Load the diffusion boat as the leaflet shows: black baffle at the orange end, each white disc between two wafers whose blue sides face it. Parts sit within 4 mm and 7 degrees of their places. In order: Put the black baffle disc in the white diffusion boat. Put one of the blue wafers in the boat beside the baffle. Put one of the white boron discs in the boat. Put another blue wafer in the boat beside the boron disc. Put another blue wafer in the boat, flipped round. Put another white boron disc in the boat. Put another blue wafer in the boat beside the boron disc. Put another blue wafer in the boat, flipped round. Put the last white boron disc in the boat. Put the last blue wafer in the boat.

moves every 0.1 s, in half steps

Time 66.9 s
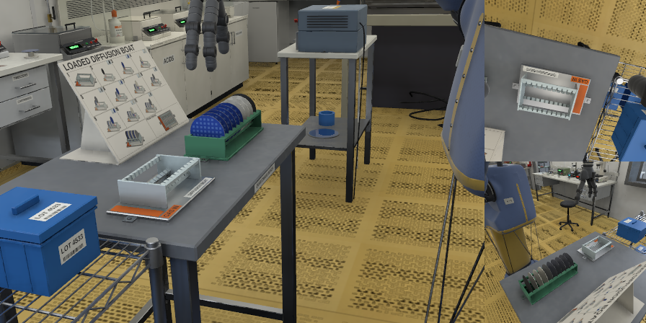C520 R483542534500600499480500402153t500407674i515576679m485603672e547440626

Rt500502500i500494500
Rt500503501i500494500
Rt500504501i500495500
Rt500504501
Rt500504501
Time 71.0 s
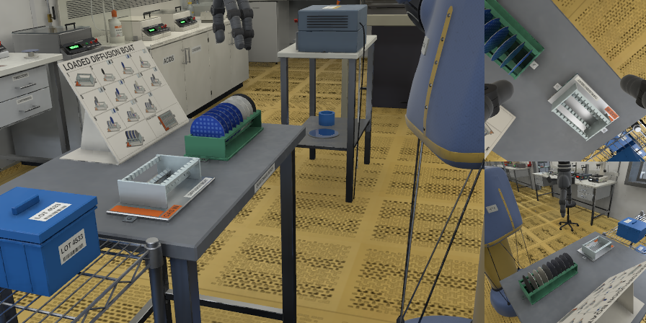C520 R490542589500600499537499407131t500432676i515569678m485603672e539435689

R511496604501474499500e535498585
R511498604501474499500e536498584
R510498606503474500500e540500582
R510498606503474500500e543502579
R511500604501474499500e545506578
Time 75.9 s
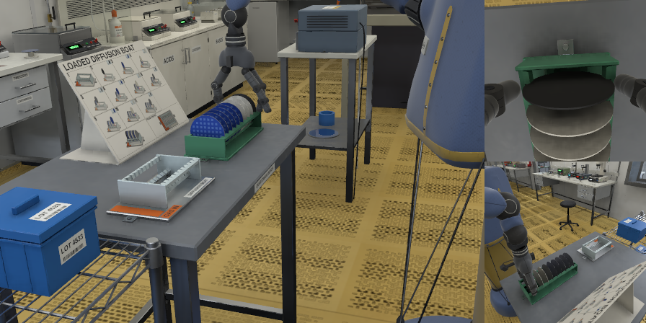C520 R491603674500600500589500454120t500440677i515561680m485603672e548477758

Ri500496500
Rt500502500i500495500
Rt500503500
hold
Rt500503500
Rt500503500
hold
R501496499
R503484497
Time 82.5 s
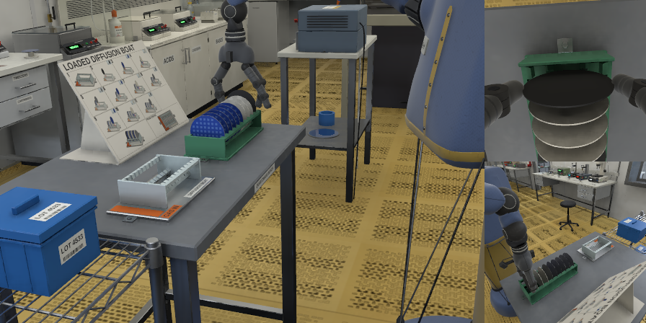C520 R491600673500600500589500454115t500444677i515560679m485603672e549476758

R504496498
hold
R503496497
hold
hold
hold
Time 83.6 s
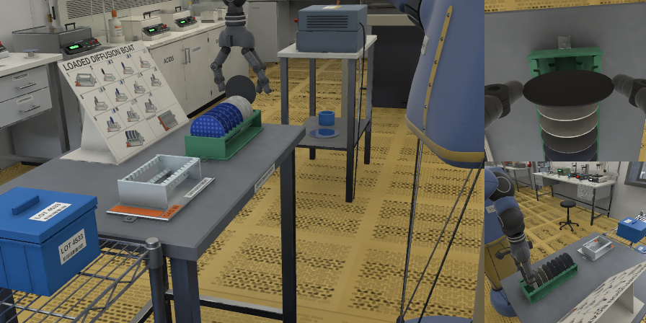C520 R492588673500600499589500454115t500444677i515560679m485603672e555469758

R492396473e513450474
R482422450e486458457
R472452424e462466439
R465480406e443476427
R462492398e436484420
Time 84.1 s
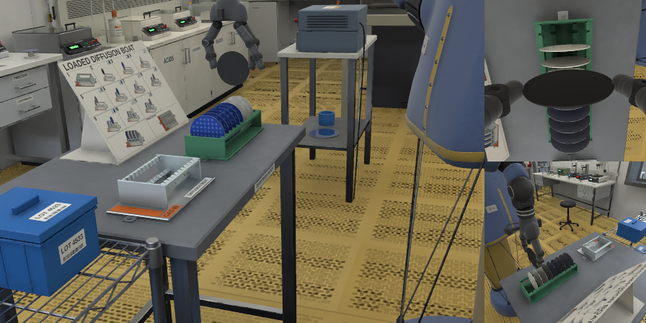C520 R487569661500600500589500454115t500444677i515560679m485603672e550457744

R463498396e436490420
R463496396e440494418
R463496396e441496417
R463496396e445498415
R462498395
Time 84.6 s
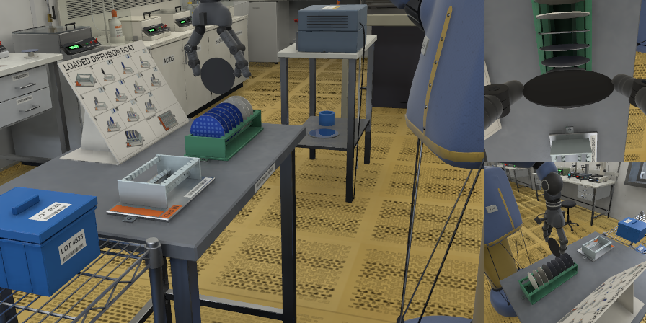C520 R477568634501600500589499454115t500444677i515560679m485603672e534454720

R462498395500500503500
R462498395
R462498398e458504408
R463498396499498501500e462506406
R463496396e465508403
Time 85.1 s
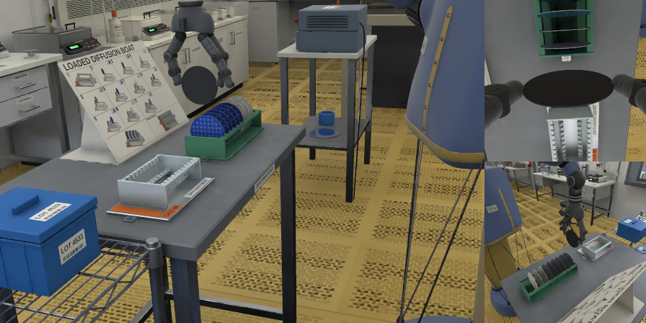C520 R466569604501600501589500454115t500444677i515560679m485603672e523454695

R462496395e466512402
R462496395e469514399
R462498395e473518397
R460500396e476520395
R462504398e477524393
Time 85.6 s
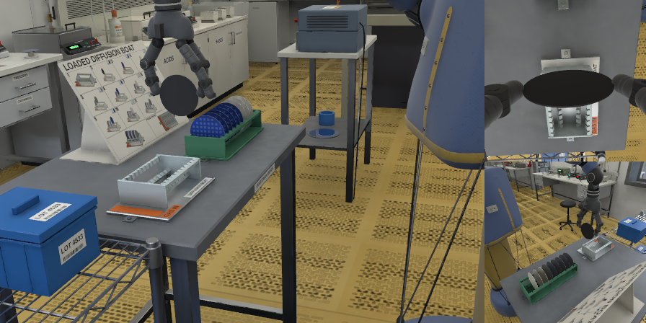C520 R456569577501600500589499454115t500444677i515560679m485603672e516457667

R462508398e481528392
R463516396
R465522398
R465532401
R465540406
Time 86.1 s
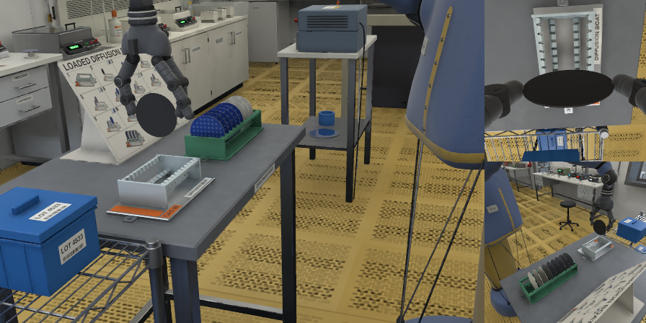C520 R447573552501600500589499454115t500444677i515560679m485603672e513466637

R468556415500498503500
R473564427
R485560452
R492548479
R498524496
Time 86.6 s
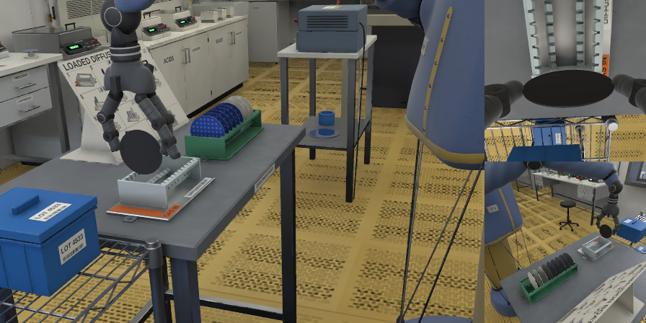C520 R441589534501600501589499455115t500444677i515560679m485603672e511480619

hold
hold
R503498500
hold
hold
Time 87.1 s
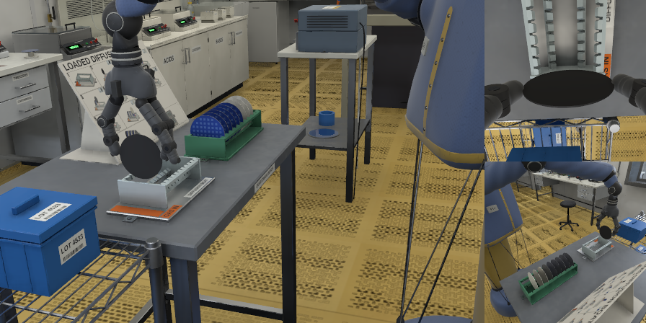C520 R441590534500600500589500455115t500444677i515560679m485603672e511481619

R501498501
R502498504
hold
hold
hold
hold
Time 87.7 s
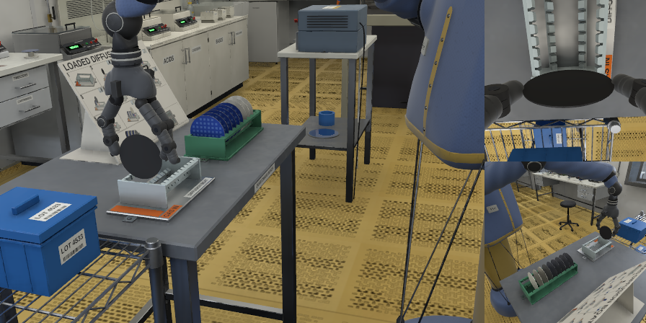C520 R440591534500600500589500455115t500444677i515560679m485603672e511481620

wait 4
R506508503500502500500
R509518505500504500500e494510506
R507526507
R504526504
R503526500
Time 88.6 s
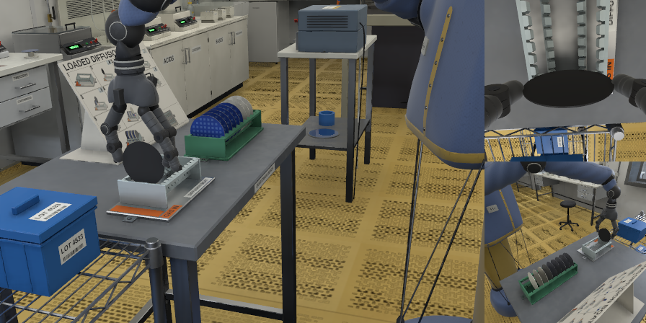C520 R441596535500600500588500453115t500444677i515560679m485603672e509482621

R503522497
R504520498
R503518500
R501516501
R503514500
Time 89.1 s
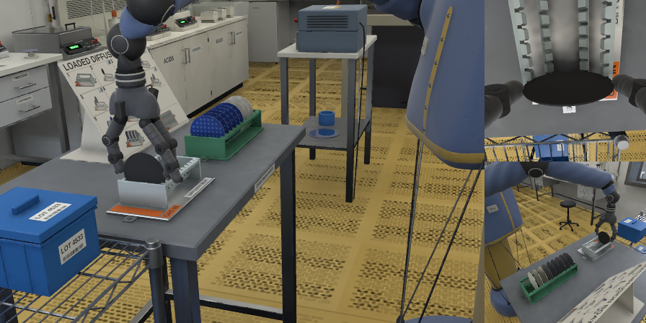C520 R441601535500600500588500453115t500444677i515560679m485603672e508486621

R503508500
hold
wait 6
Rt500497500i500507499
hold
Rt500496500i500507499
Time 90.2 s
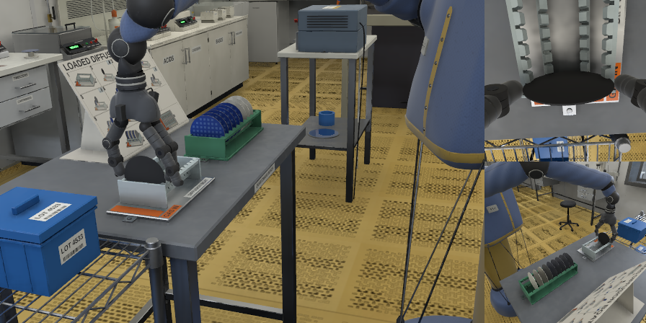C520 R441603535500600500588500453118t500443677i515562679m485603672e507487621

Rt500497500i500504500
Rt500494500i500503500
Rt500494500
Rt500495500
Rt500497499
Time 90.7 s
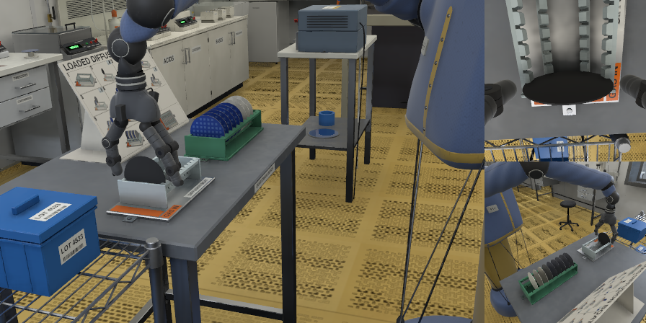C520 R441603535500600500588500453128t500435677i515568678m485603672e507487621

hold
hold
R504478504500494500500
R509456514500484500500t500501500
R521436539499456501500
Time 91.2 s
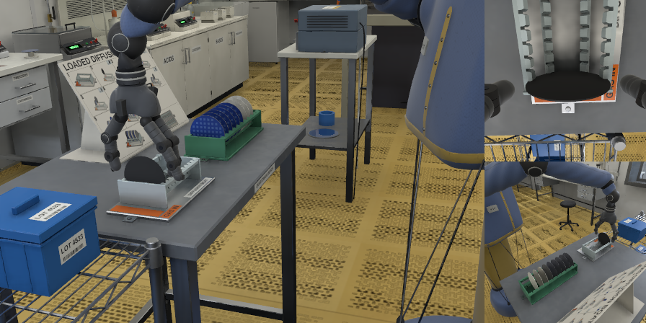C520 R442599536500600500591500458130t500434676i515568678m485603672e508483623

R531430563500428500500
R539436581500410500500e532406568
R541450585501402499500
R541464588501400499500
R541472588500400497500
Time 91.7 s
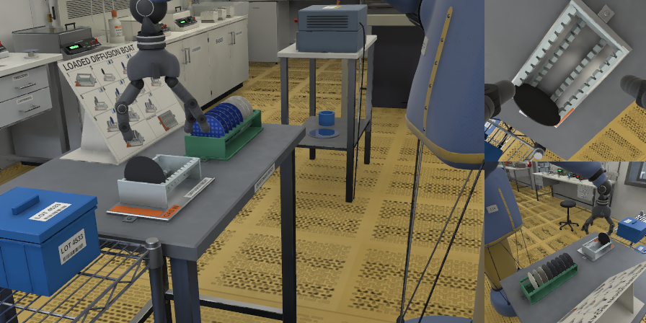C520 R450585556499600500594501535129t500434676i515568678m485603672e517459641

R542478589500400497500
R541482591500402497500e543434554
R541488591501402499500e544438547
R539490589501402499500e544446544
R538494591501400499500e544452541
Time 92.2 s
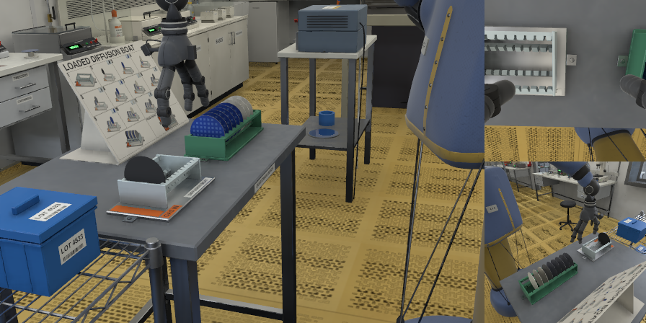C520 R459582578499600500539501592129t500434676i515569678m485603672e528442657

R536498592501400499500e545454537
R535504591501402499500e541458533
R534510590501402499500e535466527
R531522587501406499500e519484538
R529534580501412499500e499506557
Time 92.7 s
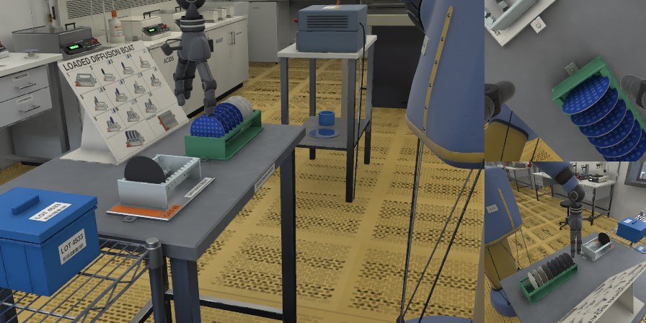C520 R468584605500600500444500583129t500434676i515569678m485603672e539431667

R523556572499422499500e475530567
R520576560500434500500e459548563
R515576539501456499500e450560552
R507558513e450560541
R504532498e465542525
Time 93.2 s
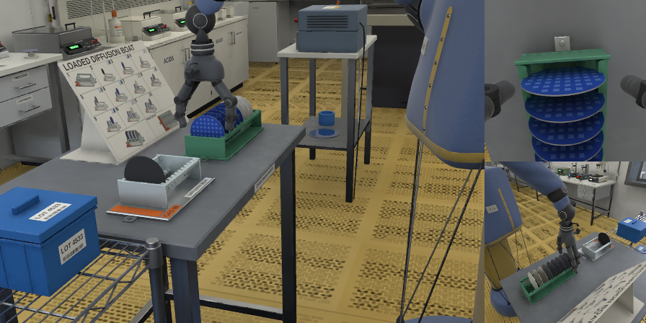C520 R472600618501600499412501547129t500434676i515569678m485603672e530442682

R504512496501500501500e483522509
hold
hold
hold
R500498500
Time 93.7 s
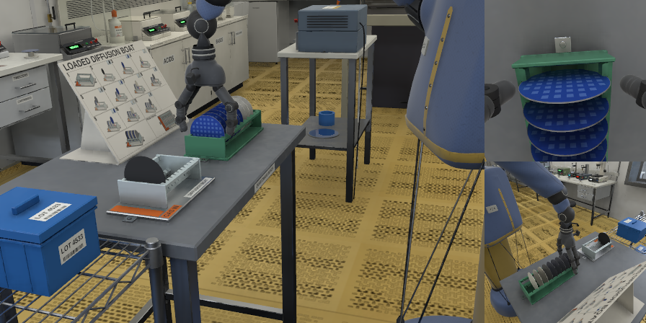C520 R472603618500600500412500547129t500434676i515569678m485603672e529444684

hold
hold
hold
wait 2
R506500494e490512507
R510500490e486516512
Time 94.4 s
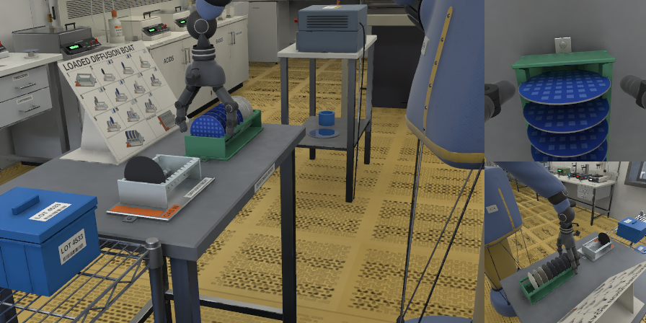C520 R472603618500600500412500547129t500434676i515569678m485603672e528444684

R508500491e489514509
hold
hold
hold
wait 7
Re492512509
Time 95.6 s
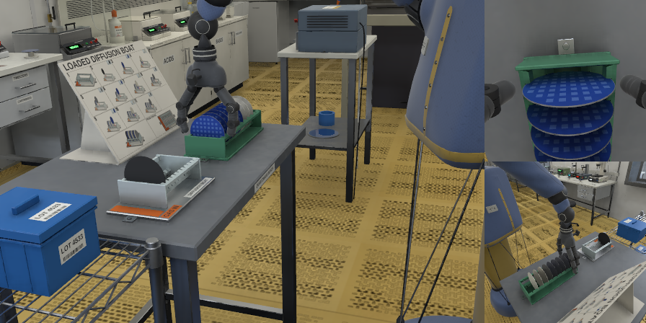C520 R473603617500600500412500547129t500434676i515569678m485603672e527445685

R501500499e488520516
hold
hold
hold
hold
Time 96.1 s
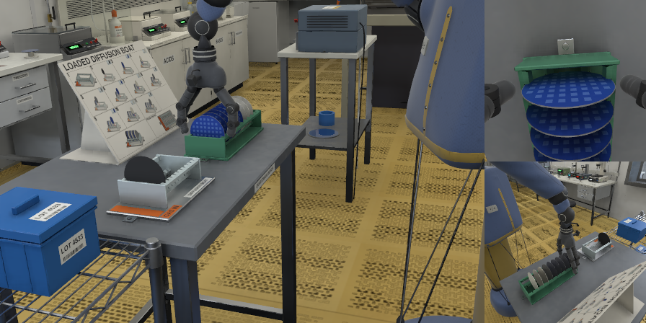C520 R473604617500600500412500547129t500434676i515569678m485603672e526447687

hold
hold
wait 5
R503496497e492512509
Re491518516
R501496499
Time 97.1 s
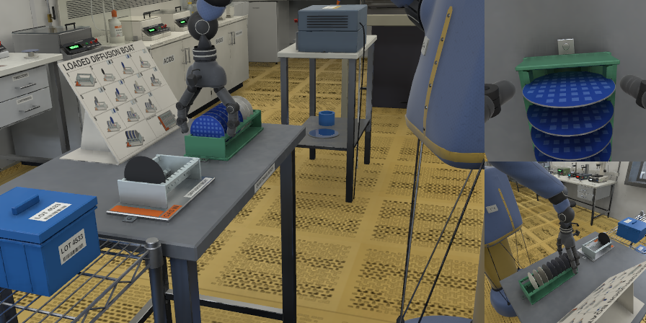C520 R473604617500600500412500547129t500434676i515569678m485603672e526448689

hold
hold
hold
hold
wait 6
Rt500508501i500493501
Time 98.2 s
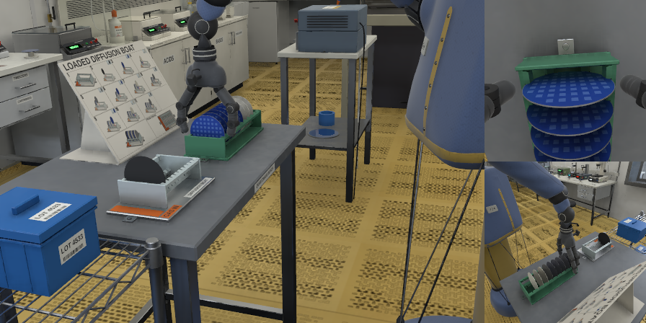C520 R473603617500600500412500547129t500434676i515569678m485603672e526449689

hold
Ri500493501
Rt500504500i500493501
Ri500495500
Ri500495500
Rt500502500i500495500
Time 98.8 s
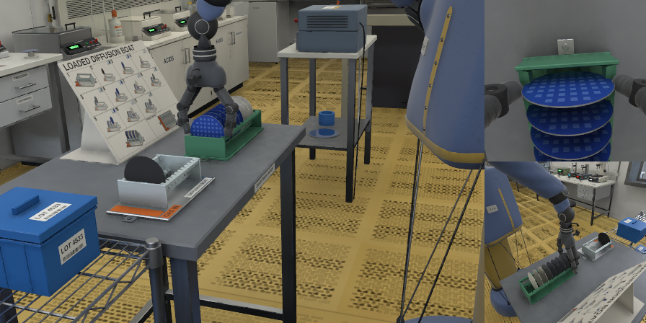C520 R473603617500600500412500547117t500443677i515560679m485603672e526449689

Rt500503500
hold
hold
Rt500504500
hold
R501498496
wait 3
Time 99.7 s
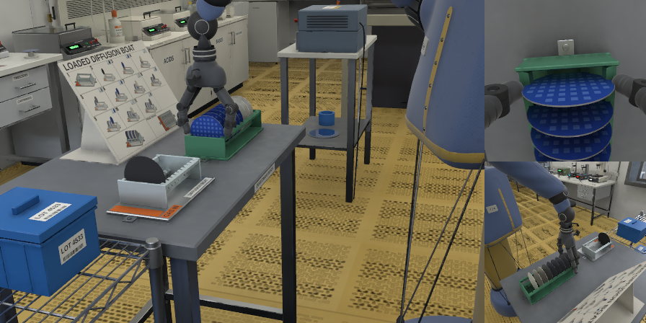C520 R473603616500600500412500547116t500443677i515560679m485603672e526449689

R503486497e494514521
R504474498e492520534
R503478500e495516526
hold
hold
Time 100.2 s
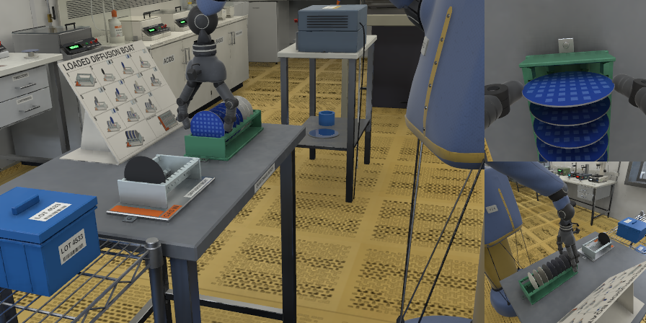C520 R473600617500600500412500547116t500443677i515560679m485603672e525451694

hold
R503478497e498508517
R503456497e501510531
R501430499500504500500e515492525
R498418490500512500500
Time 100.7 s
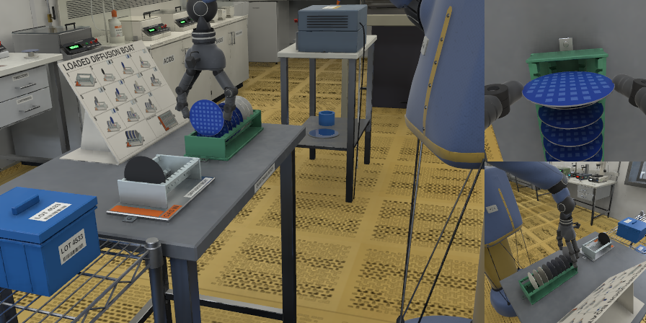C520 R473590616500600499413500549116t500443677i515560679m485603672e527450698

R490428461500540500500
R483452434501568499500
R477480417501588499500
R472494413501594499500
R474500414501596501500e456538439
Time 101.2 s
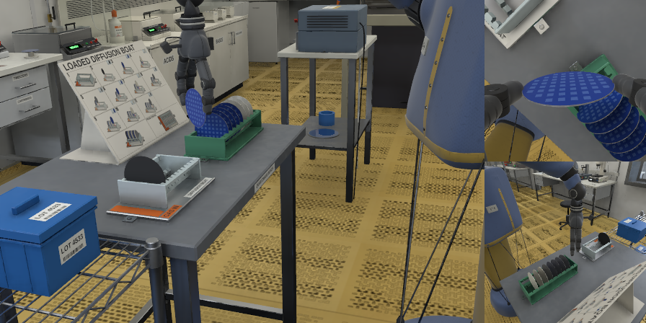C520 R467582599501600500463501593116t500443677i515560679m485603672e523452689

R474498414501594501500e459538436
R474496412500594503500e459542436
R471498412500596503500e459546433
R468500415500596503500e461548430
R467500416500594500500e468544426
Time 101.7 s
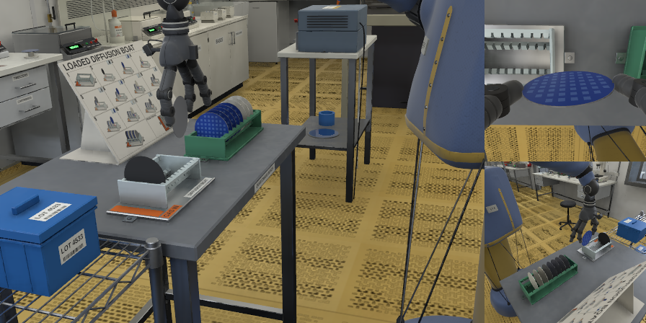C520 R459582576500600500548500588116t500443677i515560679m485603672e513462671

R468498417499592501500e477534420
R468496417500592503500
R467496419500592503500
R465500420501594501500e483542413
R465508420501596501500e497526401
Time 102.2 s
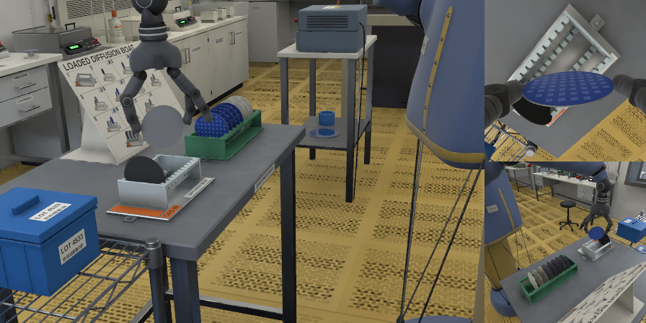C520 R451582557501600500595499530116t500443677i515560679m485603672e508472649

R465516420500594503500e500528398
R467532425500592503500e497540404
R468550432500586503500e491560414
R479556452500560503500
R489550476500530503500
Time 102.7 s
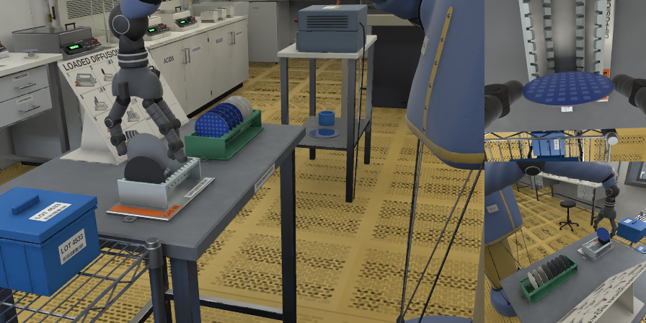C520 R443593539501600501589499454116t500443677i515560679m485603672e507483627

R497526494500510503500
hold
hold
R503498500
hold
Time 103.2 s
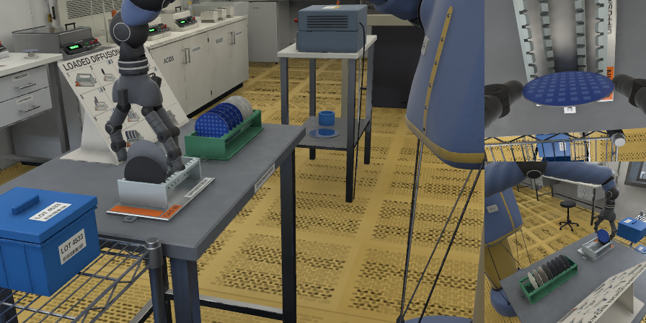C520 R443596538500600501588500452116t500443677i515560679m485603672e507485626

hold
hold
R501498501
hold
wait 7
R503512500499500501500
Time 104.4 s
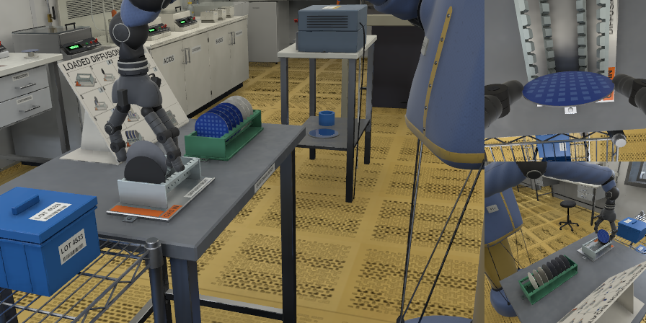C520 R442596539500600501588500452116t500443677i515560679m485603672e506486626

R503524500
R503528500
R503522500
R503518500
R503514500
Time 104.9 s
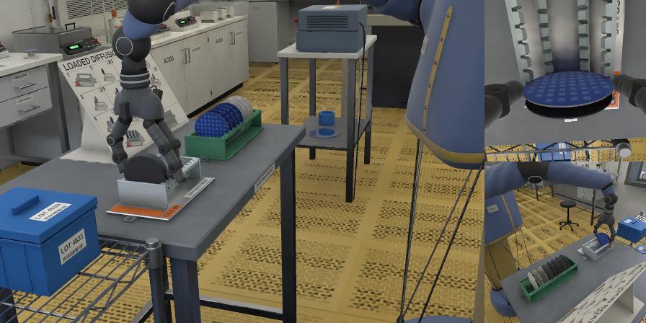C520 R443603539500600500588500452116t500443677i515560679m485603672e505489627

R501506499
hold
hold
R503498500
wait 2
Rt500497500i500507499
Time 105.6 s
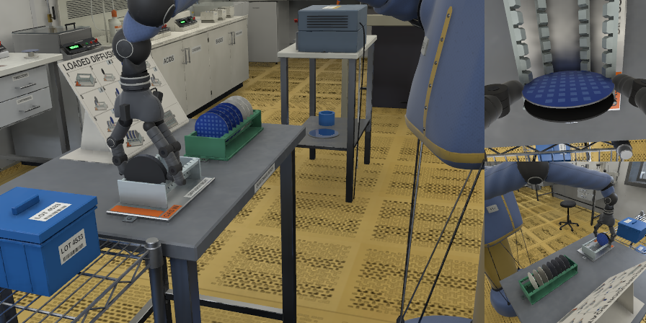C520 R442603539500600500588500452116t500443677i515560679m485603672e504490627

hold
Rt500496500i500507499
Rt500497500i500504500
Rt500494500i500503500
Rt500494500
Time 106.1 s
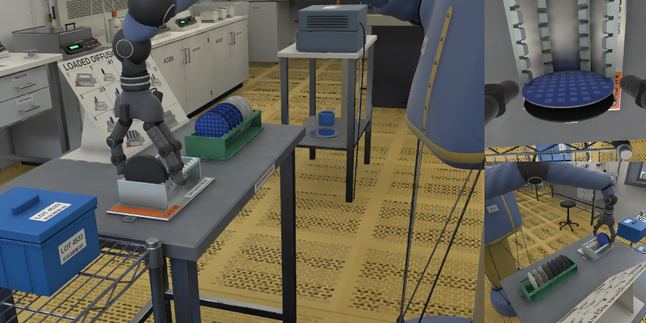C520 R443603539500600500588500452127t500437677i515568679m485603672e504490627

Rt500495499
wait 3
Rt500501500
hold
R503496500
hold
hold
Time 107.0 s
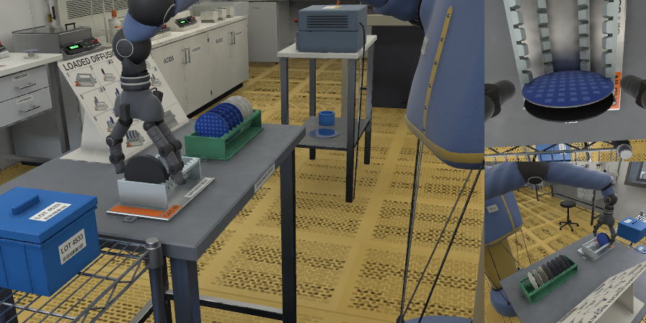C520 R443603539500600500588500452129t500434676i515569679m485603672e504490628

hold
R504478501
R507456510
R515434534
R526426560e507446565
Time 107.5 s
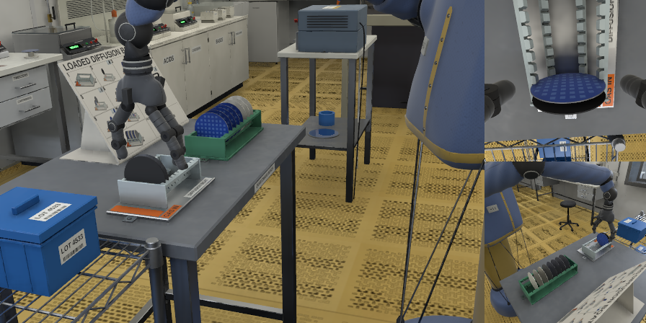C520 R444596542499600500588501452129t500434676i515569679m485603672e505485632

R535434583e507446589
R539452595e513442597
R541474602500500497500e517446599
R542484604e517458601
R544494605e511478604
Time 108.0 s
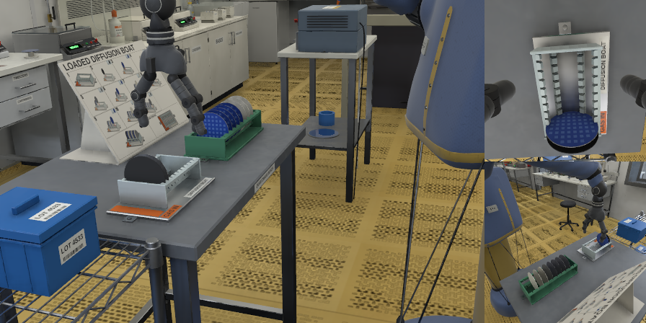C520 R453585566499600500588501452129t500434676i515569679m485603672e509469658

R544496605e511488607
R543498606e513492606
R544500605e517494601
R542498604e521496600
R542498604501498499500e525498598
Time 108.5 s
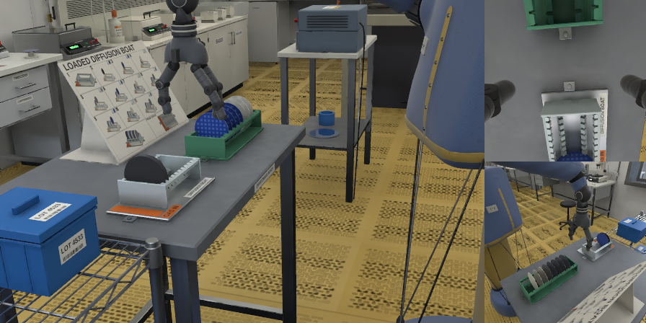C520 R463585597499600500588501452129t500434676i515569679m485603672e513466688

R542498604e531496598
R544498602e534498595
R542498604e537502595
R542498604e541504597
R542500604e544506594
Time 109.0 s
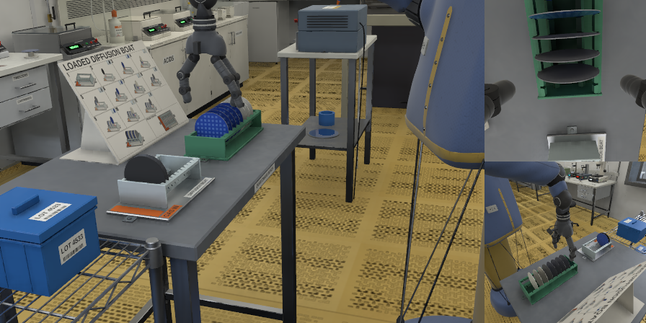C520 R473585622499600500588501453129t500434676i515569679m485603672e523465715

R542506601e545510592
R541518599e542520589
R541532594500500497500e536536587
R535552583e523554577
R527566567501500499500e512560563
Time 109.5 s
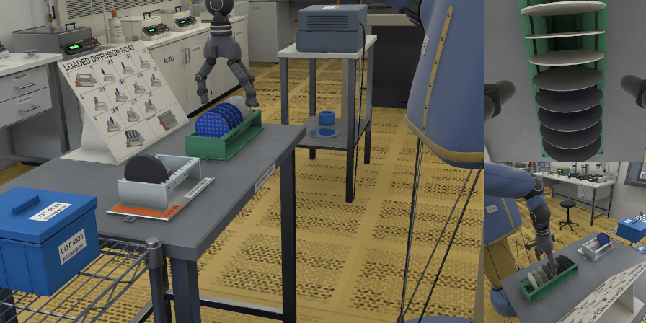C520 R483594650500600499588500453129t500434676i515569679m485603672e534471739

R518564539e500548535
R509548514
R506524500
hold
hold
